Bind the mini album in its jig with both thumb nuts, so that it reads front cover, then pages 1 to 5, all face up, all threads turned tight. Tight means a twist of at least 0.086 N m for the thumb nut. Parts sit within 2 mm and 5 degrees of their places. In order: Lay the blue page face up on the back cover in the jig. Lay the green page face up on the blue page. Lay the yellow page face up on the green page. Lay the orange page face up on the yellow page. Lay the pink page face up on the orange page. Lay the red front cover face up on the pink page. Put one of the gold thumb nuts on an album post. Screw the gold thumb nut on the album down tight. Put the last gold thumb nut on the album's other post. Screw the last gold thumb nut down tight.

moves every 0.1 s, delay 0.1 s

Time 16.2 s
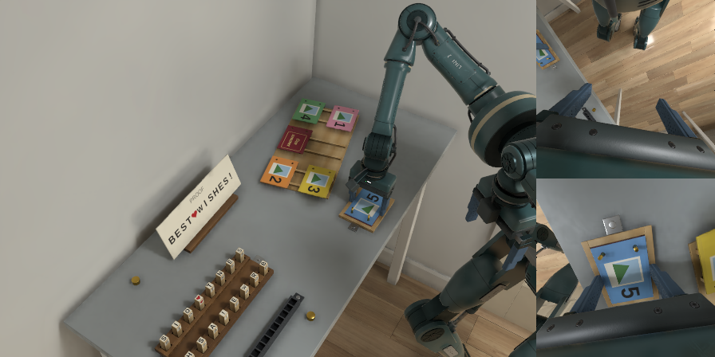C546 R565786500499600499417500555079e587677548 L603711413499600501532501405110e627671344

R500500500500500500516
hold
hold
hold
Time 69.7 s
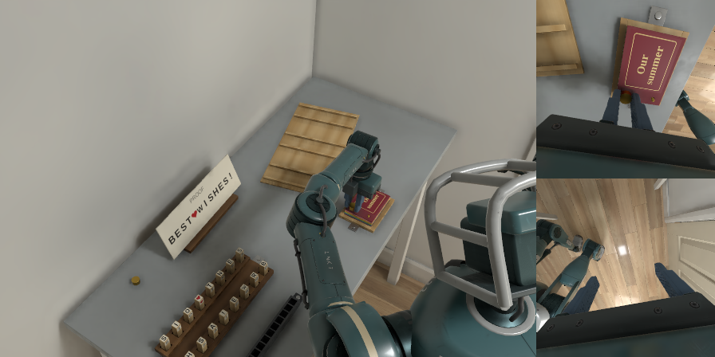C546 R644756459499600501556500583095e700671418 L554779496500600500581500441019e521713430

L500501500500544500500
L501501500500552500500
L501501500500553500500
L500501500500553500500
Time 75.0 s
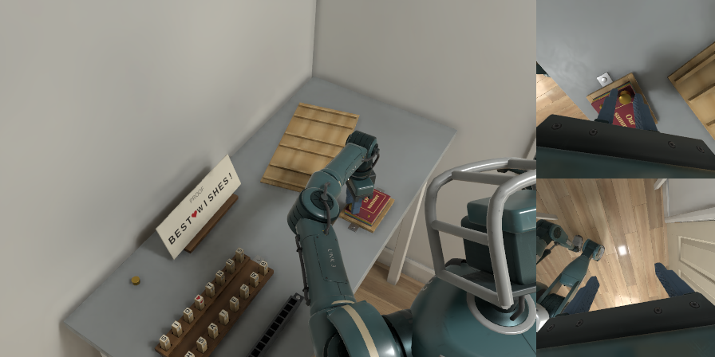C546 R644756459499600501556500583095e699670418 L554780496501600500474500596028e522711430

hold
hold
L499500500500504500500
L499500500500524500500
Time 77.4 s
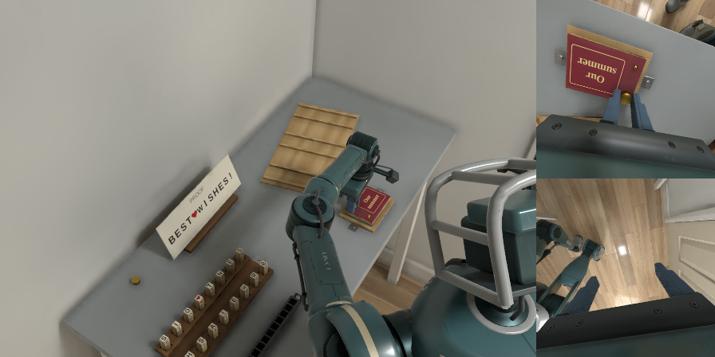C546 R644756459499600501556500583095e699670418 L554780496501600500441501419019e520715430

L500501500500559500500
L500501500500559500500
L500501500500554500500
L500501500500534500500
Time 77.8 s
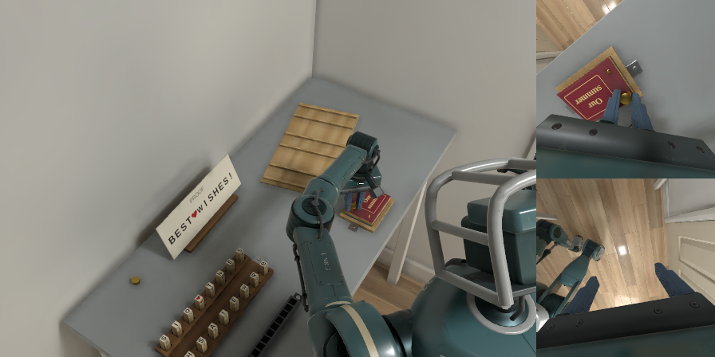C546 R644756459499600501556500583095e699670418 L555780496501600500400501492019e520716430

L500501500500513500500
hold
hold
L500501500500500500510
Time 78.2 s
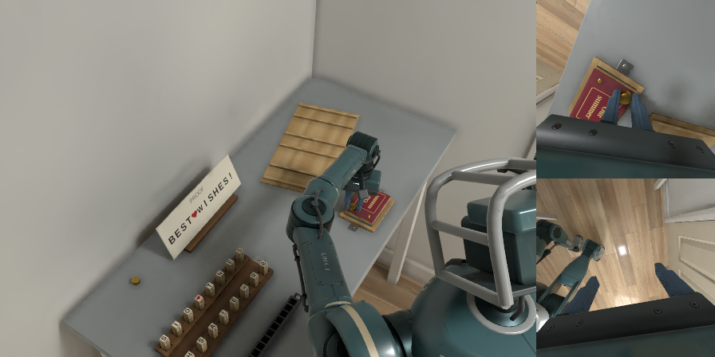C546 R644756459499600501556500583095e699670418 L555780496501600500403501523019e520716430

L500501500500500500509
hold
hold
L500499500500495500500
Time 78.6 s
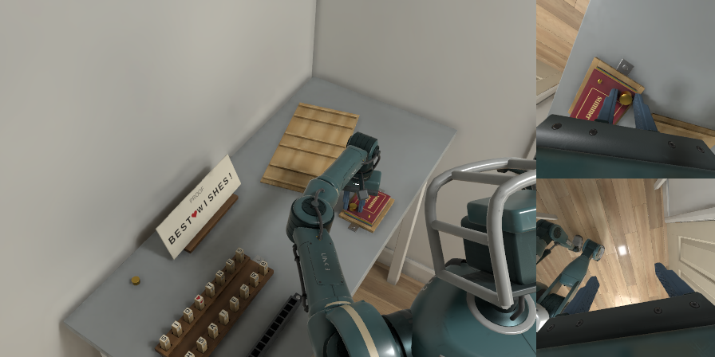C546 R644756459499600501556500583095e699670418 L555780496501600500403501523028e520716430

L500499500500475500500
L499498500500454501500
L499499500500444501500
L500499500500441500500
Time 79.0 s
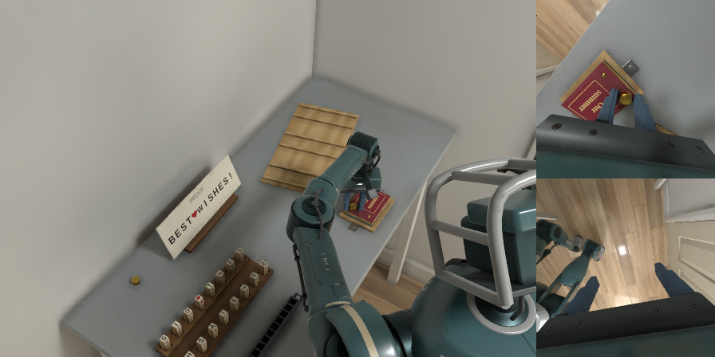C546 R644756459499600501556500583095e699670418 L554780496500600500401500488028e520716430

L500500500501441500500e499494500
L500500500501441500500
L500500500500441500500
L500500500500441500500
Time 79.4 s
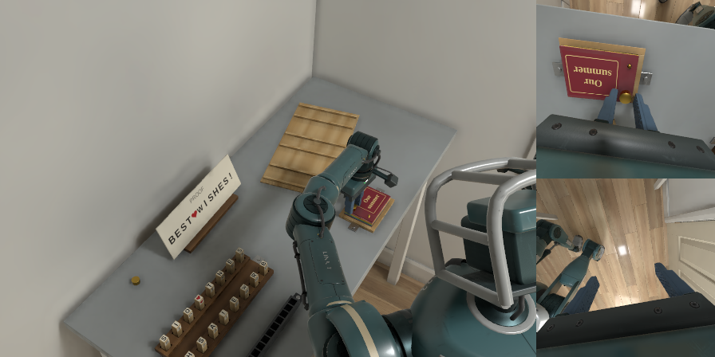C546 R644756459499600501556500583095e699670418 L555780496500600500445500417028e520714430

L500500500500441501500
L500500500500441501500
L500500500501441500500
L500500500501441500500
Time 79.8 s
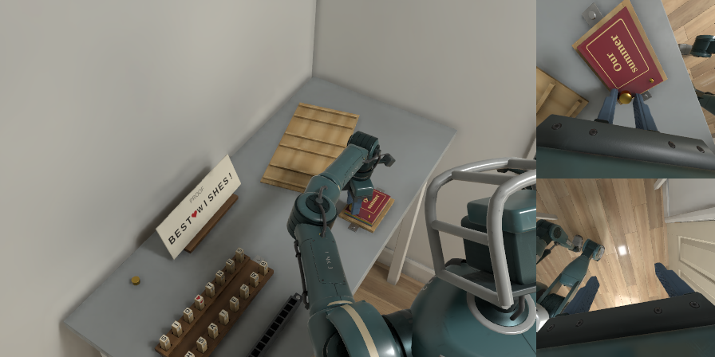C546 R644756459499600501556500583095e699670418 L555780496500600500529500404028e521714430

L499500500500441500500
L500500500500441500500
L500500500501441501500
L500500500501442501500
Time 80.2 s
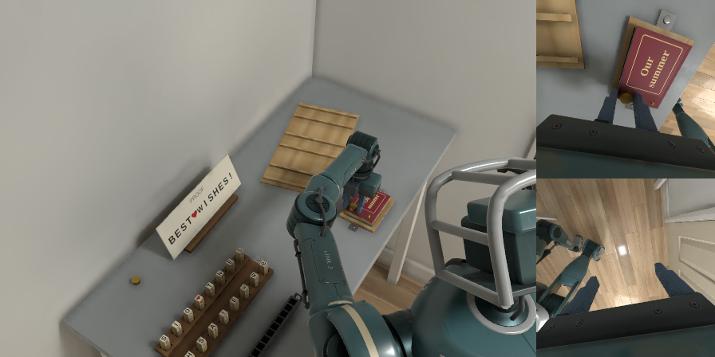C546 R644756459499600501556500583095e699670418 L554780496500600500592500460028e521713430

L500500500500441500500
L500500500500441500500
L500500500500441500500
L500500500501441500500
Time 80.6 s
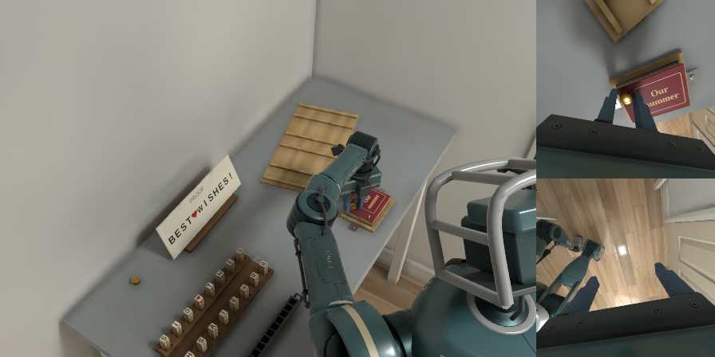C546 R644756459499600501556500583095e699670418 L554780496500600500589500545028e521713430

Re500500499 L500501500500441501500e502494500
L500500500500441501500
L500499501500441500500
L500500500501445500500
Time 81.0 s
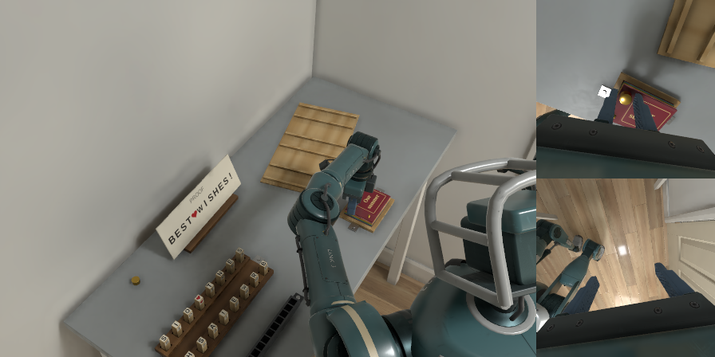C546 R644756459499600501556500583095e699670418 L555780496500600500523500597028e522711430

L500501500500466500500
L500500500500487500500
L500500500500498500500
hold
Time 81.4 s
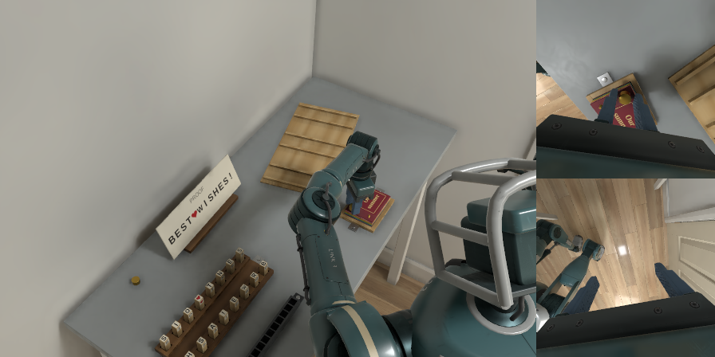C546 R644756459499600501556500583095e699670418 L555780496500600500471500596028e522710430

L500500500500501500472
hold
L500500500500500500500
hold
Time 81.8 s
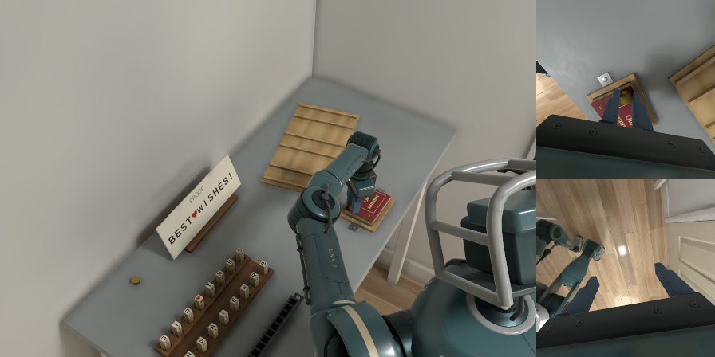C546 R644756459499600501556500583095e699670418 L555780496500600500471500596019e522710430

L500500500500504500500
L500501500500524500500
L500501500500546500500
L500501500499557500500
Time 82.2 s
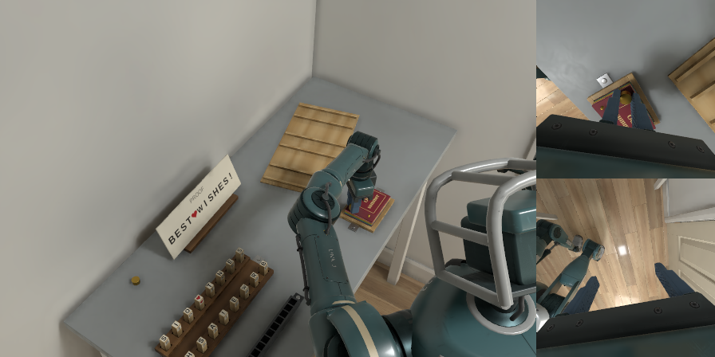C546 R644756459499600501556500583095e699670418 L555780496500600500485500599019e522710430

L500501499499559500500
L500501499499560500500
L500501500499560500500
L500501500499559500500
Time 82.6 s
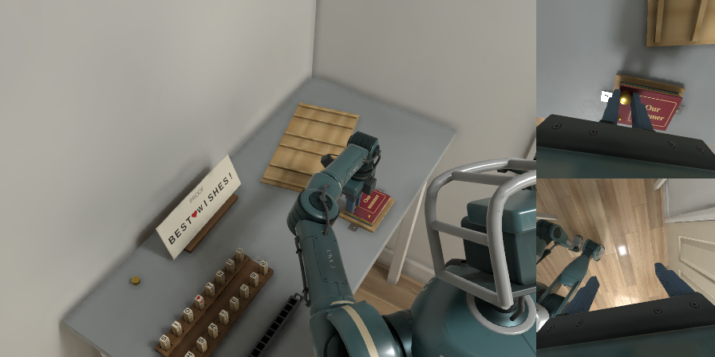C546 R644756459499600501556500583095e699670418 L555780496500600500566500576019e521712430

L500501500499559500500
L500501499499560500500
L500501499499560500500
L500501500499559499500
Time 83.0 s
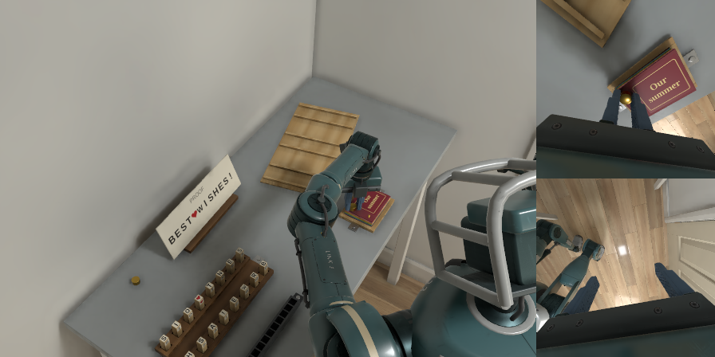C546 R644756459499600501556500583095e699670418 L555780496500600500600500498019e521713430

L500501500499559499500
L500501500500559500500
L500501500500560500500
L500501500499560499500
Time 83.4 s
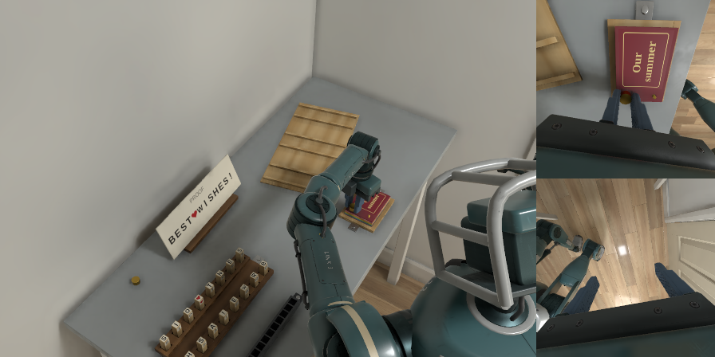C546 R644756459499600501556500583095e699670418 L555780496500600500562500422019e521714430

L500501500499559499500
L500501500499559500500
L500501500499560500500
L500501500499560500500
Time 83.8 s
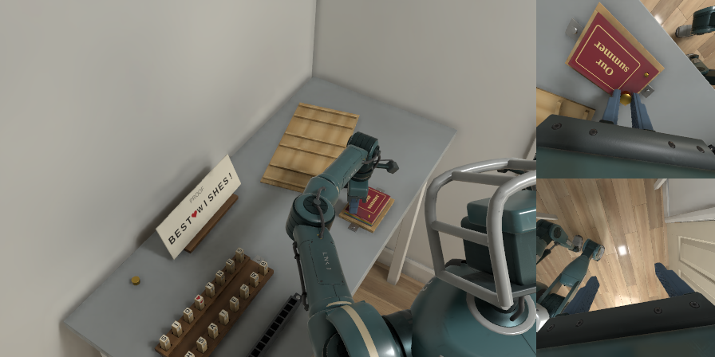C546 R644756459499600501556500583095e699670418 L555780496500600500479500402019e520715430

L500500500499559500500
L500500500499559500500
L500501500499560500500
L500501500499560500500
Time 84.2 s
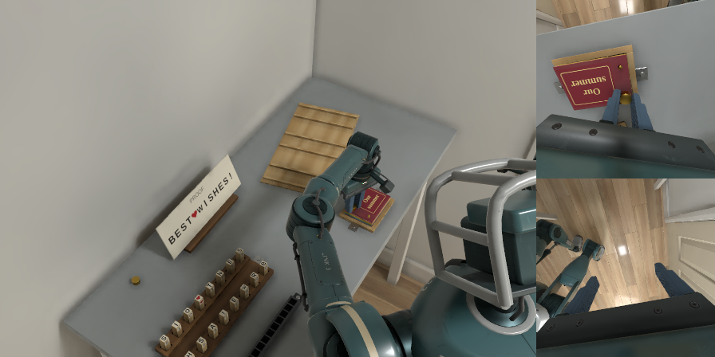C546 R644756459499600501556500583095e699670418 L554780496500600500411500454019e520715430

L500500500499555500500
L501500500500535500500
hold
L501500500500502500500
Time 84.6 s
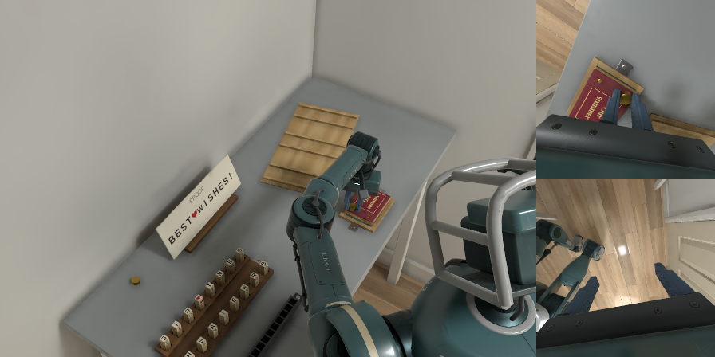C546 R644756459499600501556500583095e699670418 L554780496500600500403500525019e520716430

hold
hold
L500500500500500500510
L500500500500500500509
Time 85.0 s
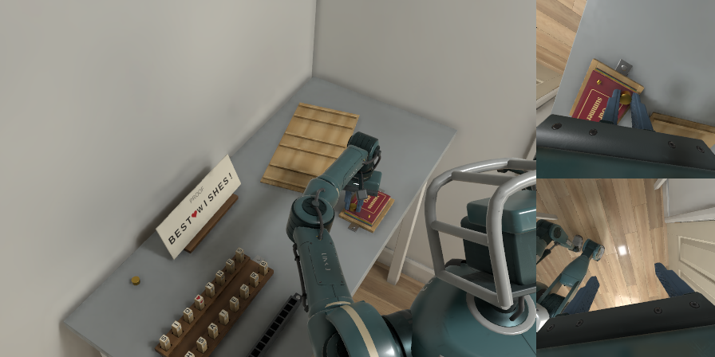C546 R644756459499600501556500583095e699670418 L555780495500600500404500527019e520716430

hold
hold
L499500500500496500500
L500500500500476500500
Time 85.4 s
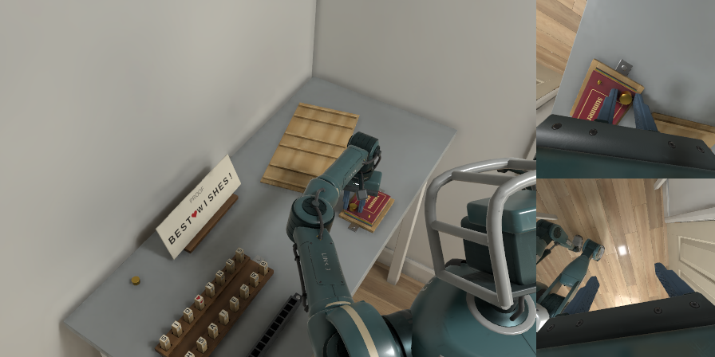C546 R644756459499600501556500583095e699670418 L555780495500600500404500527028e520716430

L500499500500454500500
L500499500501444500500
L500500500501442500500
L500500500500441500500
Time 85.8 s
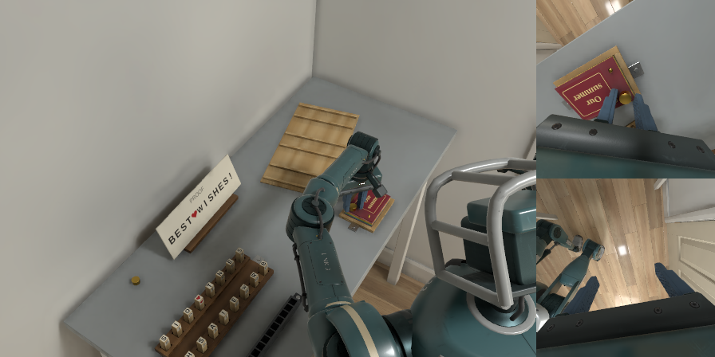C546 R644756459499600501556500583095e699670418 L555780495500600500408500462028e520715430

L500500500500441500500e502495501
L500500500500441501500
L500500500501441501500
L500500500501441500500
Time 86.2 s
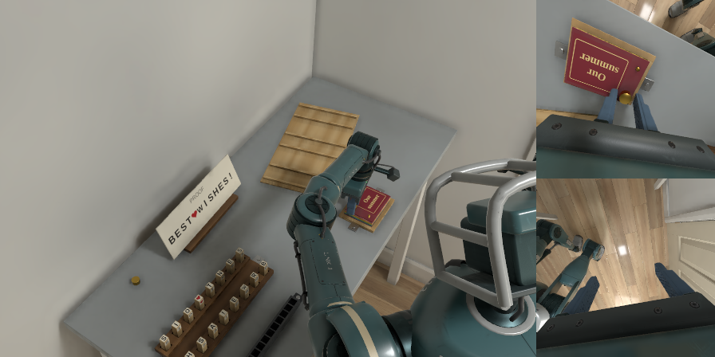C546 R644756459499600501556500583095e699670418 L555780495500600500470500405028e521714430

L499500500501441500500
L500500500500441500500
L500500500500441500500
L500500500501441500500
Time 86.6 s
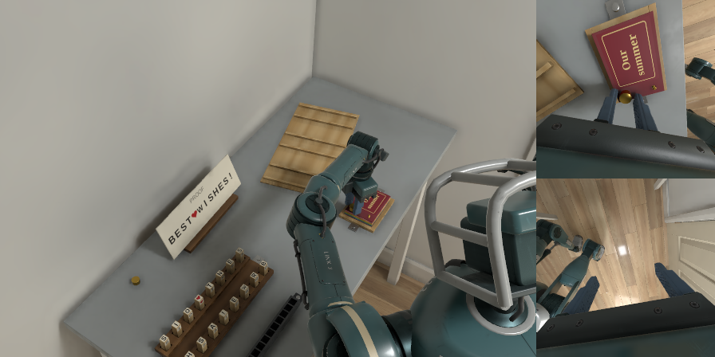C546 R644756459499600501556500583095e699670418 L555780495500600500554500416028e521714430

L500500500501441501500
L500500500500441500500
L501500500500441500500
L500500500501441501500
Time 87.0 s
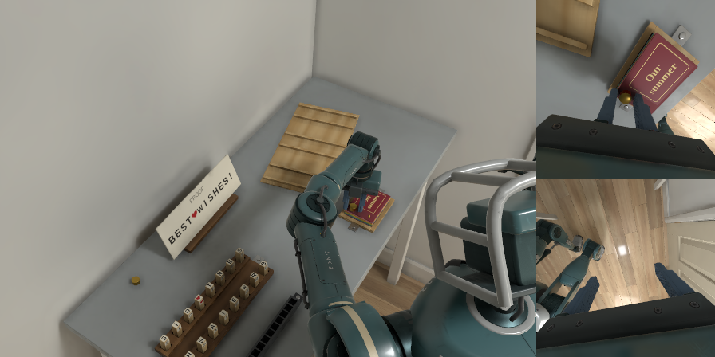C546 R644756459499600501556500583095e699670418 L555780495500600500599500487028e521713430

L500500500501442501500
L499500500500441500500
L499500500500441500500
L500500500501441500500
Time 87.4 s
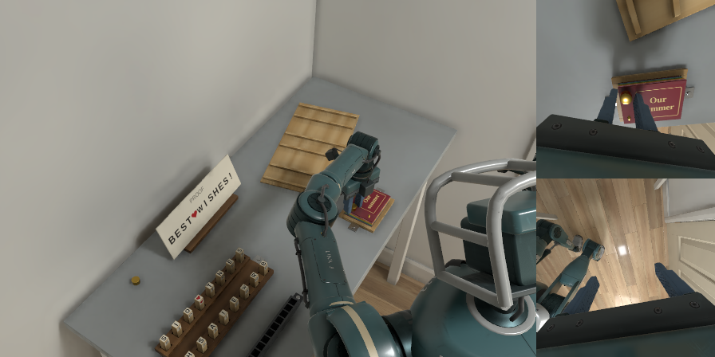C546 R644756459499600501556500583095e699670418 L554780496500600500574500568028e521712430

L501500500501441501500
L500500500500441500500e504495501
L500500500500446500500
L499500500500466500500
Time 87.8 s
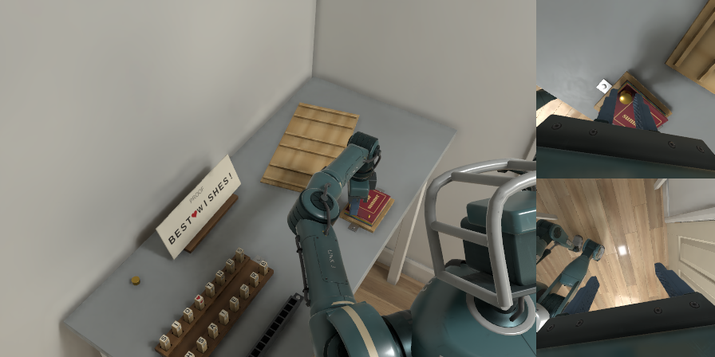C546 R644756459499600501556500583095e699670418 L555780496500600500497500600028e522711430

L500500500500487500500
hold
hold
L500500500500500500472
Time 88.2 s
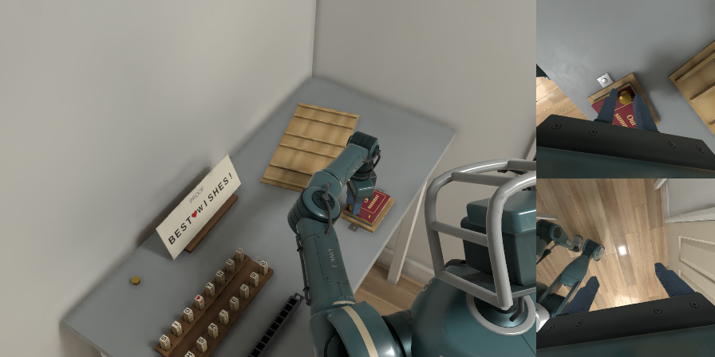C546 R644756459499600501556500583095e699670418 L555780496500600500476500597028e522710430

hold
hold
hold
L500500500500504500500
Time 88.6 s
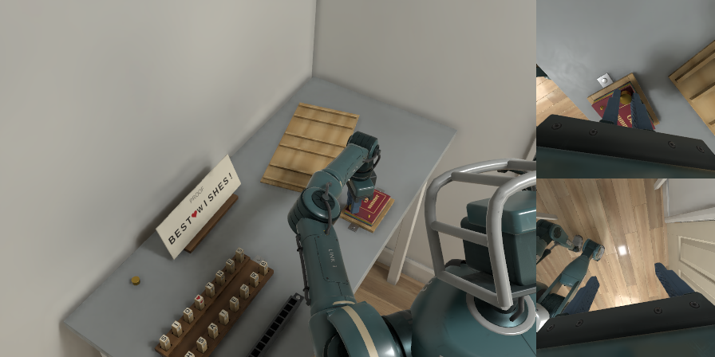C546 R644756459499600501556500583095e699670418 L555780496500600500476500597019e522710430

L500501500500525500500
L500501500500546500500
L500501500499556500500
L501501499499558500500
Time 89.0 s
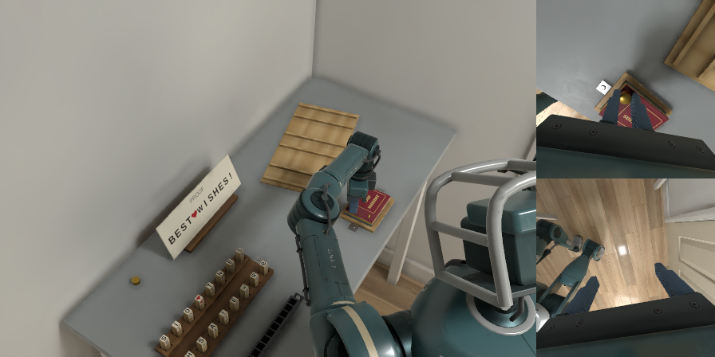C546 R644756459499600501556500583095e699670418 L554780496500600500521500598019e522711430

L501501499499559500500
L500501499499559499500
L500501500499559499500
L500501500499559500500
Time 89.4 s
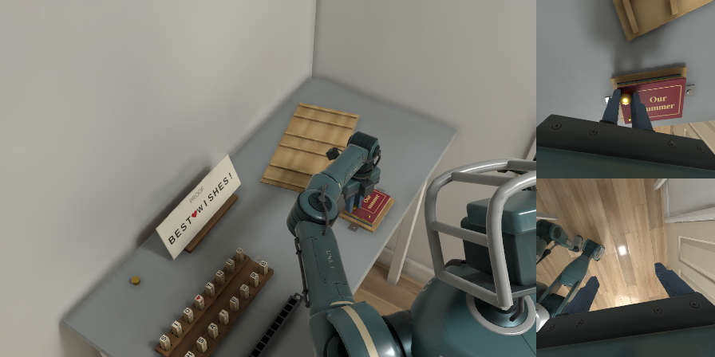C546 R644756459499600501556500583095e699670418 L555780496500600500588500547019e521712430

L500501500500559500500
L500501500500558500500
L500501500499558500500
L499501500499559500500
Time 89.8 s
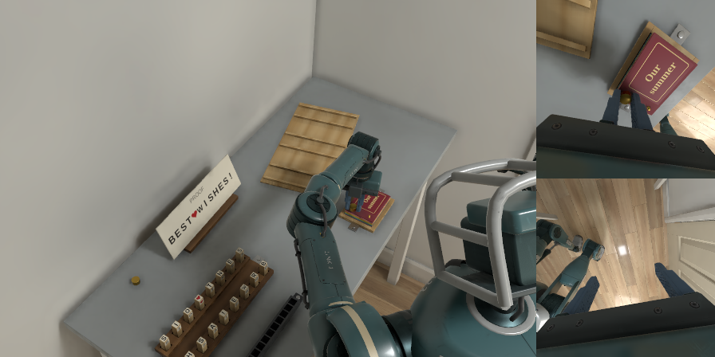C546 R644756459499600501556500583095e699670418 L555780496500600500593500463019e521713430

L499501500499559499500
L499501500499559499500
L499501500499559500500
L500501500500558500500
